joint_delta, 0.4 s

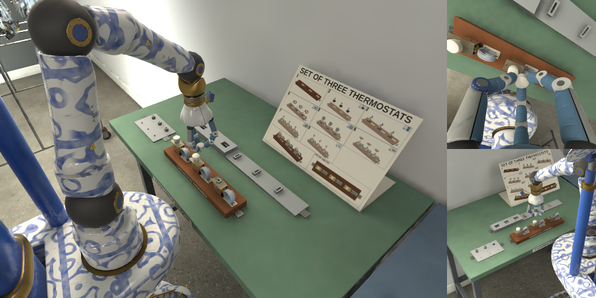R joints -60 8 -32 121 3 52 109, 372 173 983, 3 -2 -100, 13 -99 3, 19, tips 0 -17 147, 16 10 146, -16 9 147. Torso joints 513. Base. Camera 124 -490 1559, 34 68 -65, 89 -46 -2

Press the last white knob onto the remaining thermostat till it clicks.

R580446446554451493406485t500507497i494495497m509495496 B500500500
